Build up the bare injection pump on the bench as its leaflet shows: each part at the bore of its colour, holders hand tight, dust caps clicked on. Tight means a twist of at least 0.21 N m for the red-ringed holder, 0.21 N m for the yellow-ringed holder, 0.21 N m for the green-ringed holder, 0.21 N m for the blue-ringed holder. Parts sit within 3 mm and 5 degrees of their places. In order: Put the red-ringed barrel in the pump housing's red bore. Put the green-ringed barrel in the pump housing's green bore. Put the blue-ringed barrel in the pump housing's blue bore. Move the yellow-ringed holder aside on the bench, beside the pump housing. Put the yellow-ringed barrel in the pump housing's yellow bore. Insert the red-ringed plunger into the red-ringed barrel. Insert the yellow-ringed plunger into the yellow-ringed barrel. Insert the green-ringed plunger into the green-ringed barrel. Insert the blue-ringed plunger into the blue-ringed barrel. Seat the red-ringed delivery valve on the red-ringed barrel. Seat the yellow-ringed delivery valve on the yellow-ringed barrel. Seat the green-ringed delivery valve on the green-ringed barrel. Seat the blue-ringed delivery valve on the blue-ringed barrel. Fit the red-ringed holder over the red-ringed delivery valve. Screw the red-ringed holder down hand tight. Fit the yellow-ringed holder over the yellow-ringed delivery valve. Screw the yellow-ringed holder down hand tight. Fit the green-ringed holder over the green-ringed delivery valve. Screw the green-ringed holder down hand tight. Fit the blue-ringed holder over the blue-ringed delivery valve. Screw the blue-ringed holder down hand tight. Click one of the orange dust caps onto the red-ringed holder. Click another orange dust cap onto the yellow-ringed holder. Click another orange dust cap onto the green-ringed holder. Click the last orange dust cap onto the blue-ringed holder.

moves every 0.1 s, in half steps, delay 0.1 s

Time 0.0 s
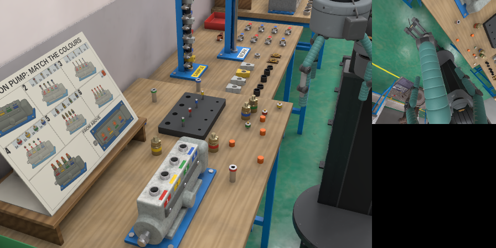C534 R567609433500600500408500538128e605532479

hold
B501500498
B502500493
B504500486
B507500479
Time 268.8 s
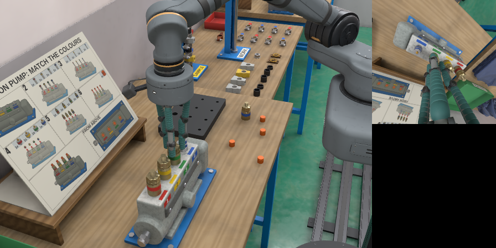C534 R487647443500600500579501439026e538558469

R500500500500502500511
hold
hold
hold
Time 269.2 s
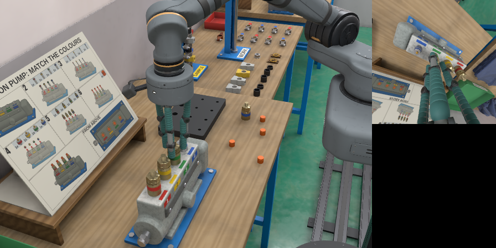C534 R487647443500600500578500438037e538558469

hold
R503470503
R507444511500498500504
R518442532500486500500
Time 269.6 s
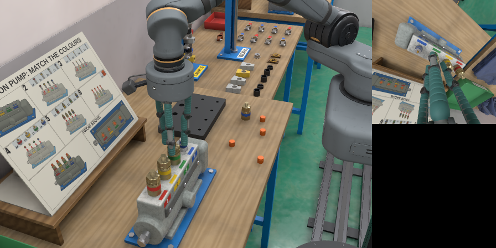C534 R488641443499600500579501438037e540554471

R532458558500474500500
R544482579500468500500
R553502591501464498500
R554518593501462498500
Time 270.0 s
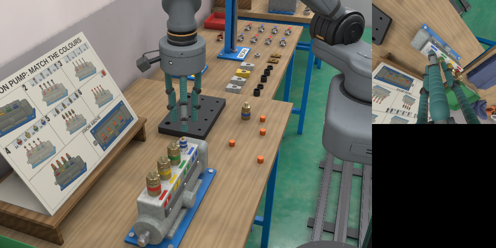C534 R497636459499600500591501458041e551547481

R552526593501462498500e554490551
R553532591501464498500e547490546
R553534591501464498500e546490544
R551536588501464498500
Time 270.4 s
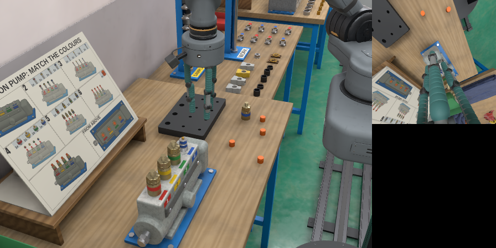C534 R509643479499600500599501485041e562544491

R551538588500462500500
R550538588500462500500
R549538589501464498500
R549540589501464498500
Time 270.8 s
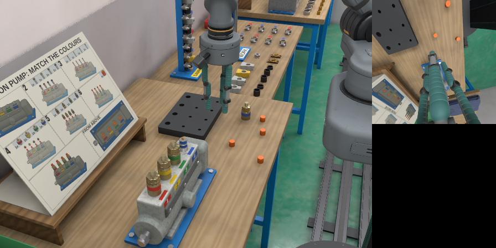C534 R520651498500600500599500513041e569543500

R551540588500462500500
R551540588500462500500
R550540588500462500500
R549540589502462501500
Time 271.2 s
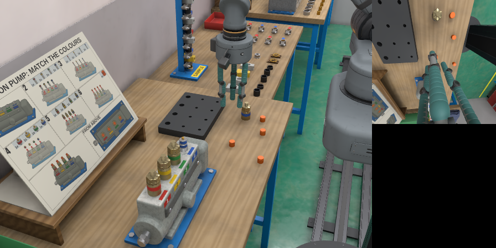C534 R532660517500600499592501540041e573544510

R550538588502464501500e520518545
R545532577501468498500e517520542
R536526566503476499500
R527520550502486501500
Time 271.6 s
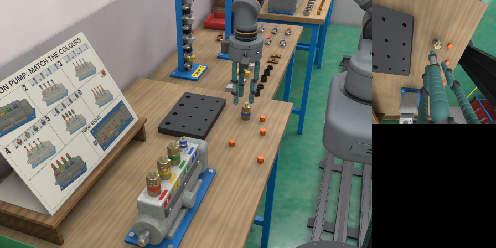C534 R542667534500600499580500561041e577548519

R520514535
R512506519
hold
hold
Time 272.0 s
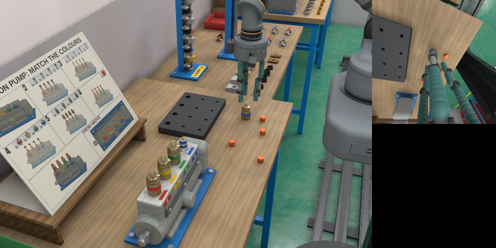C534 R545669538500600499578501562041e578549522

hold
hold
R500522500
R500544500500498500500
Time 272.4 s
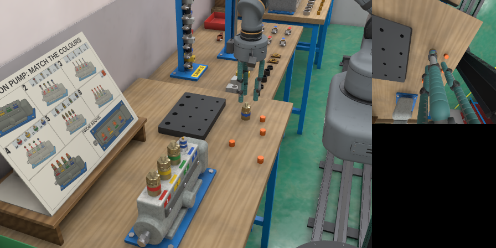C534 R545670538500600500578500562041e578549522

R500548500
R500538500500500500500
R500522500
R500510500
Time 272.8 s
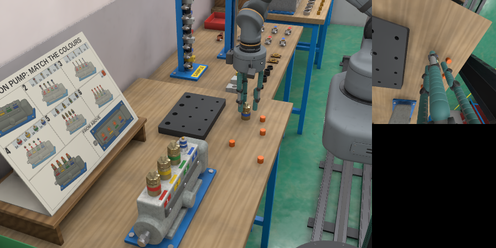C534 R545679538500600500578500563041e573555524

R500504500
hold
hold
R500500500500500500477
hold
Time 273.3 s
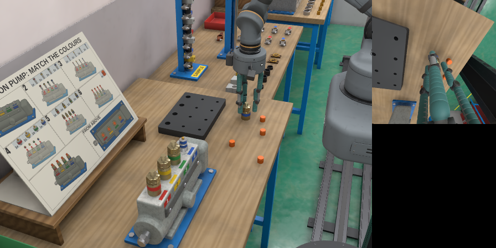C534 R545680538500600500578500563041e573556524

hold
hold
hold
hold
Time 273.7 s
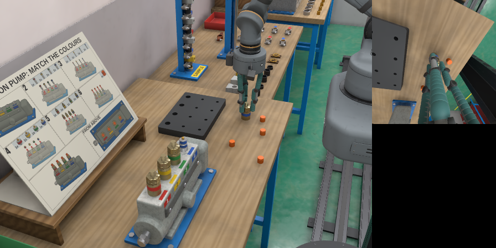C534 R545680538500600500578500563026e573556524

hold
hold
hold
hold
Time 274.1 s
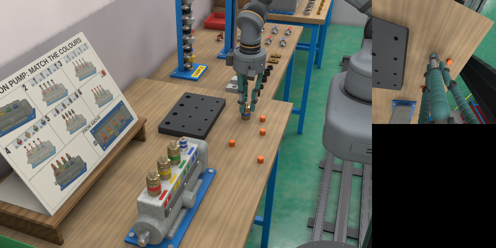C534 R545680538500600500578500563026e573556524

R494474492500494500500
R488450481500486500500
R479444463500460500500
R470450447501434498500
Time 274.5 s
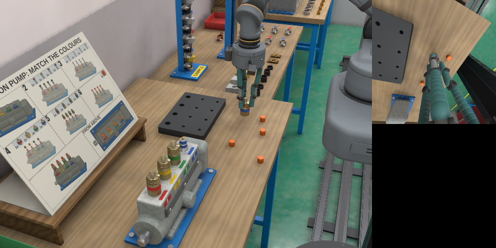C534 R542672534499600500568501574026e575550520

R464454439501422498500
R461458437500420500500
R461462435498420499500e489482464
R461464435498420499500e489486466
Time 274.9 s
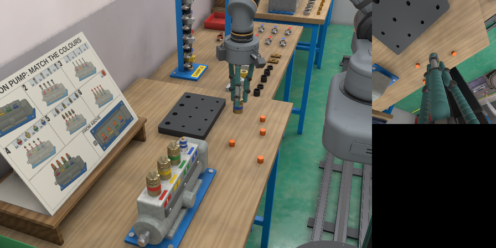C534 R535663523500600500522500597026e573545514

R461466435500420500500e487488466
R460466433500420500500e482488466
R459466435500420500500e482490468
R459468435500420500500
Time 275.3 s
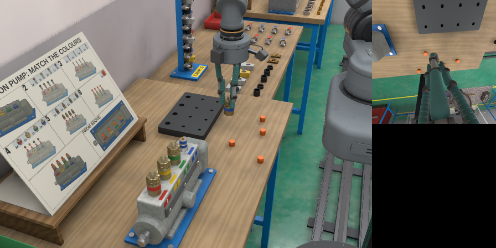C534 R526656508500600500463500593026e570542506

R460470433498420499500
R460470433498420499500
R459472435500420500500
R460472433500420500500
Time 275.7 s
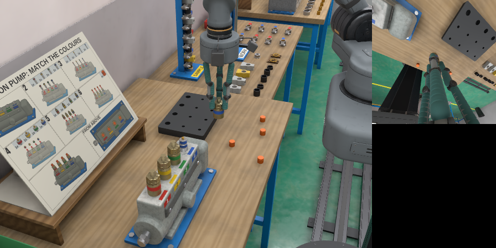C534 R516648492501600500413500548026e564540498

R459470430500420500500
R458472432500420500500
R459474435499420502500
R460474433499420502500
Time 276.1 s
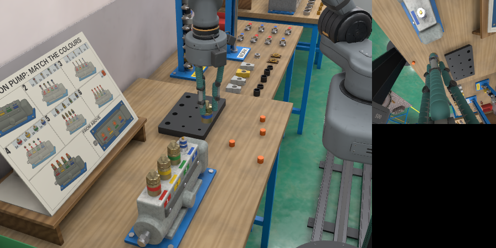C534 R507642478501600500400501490026e557540491

R459474430499420502500
R458476432500422500500e463512461
R459480435500426500500e465514462
R464482440500436500500e470514466
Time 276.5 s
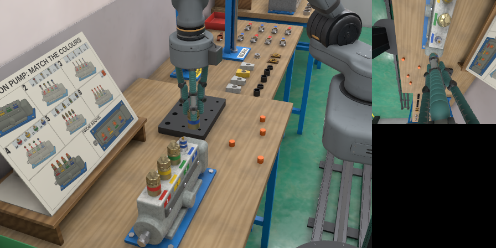C534 R498638465501600500418501442026e551541485

R472486452499462502500
R480492465
R489498483
hold
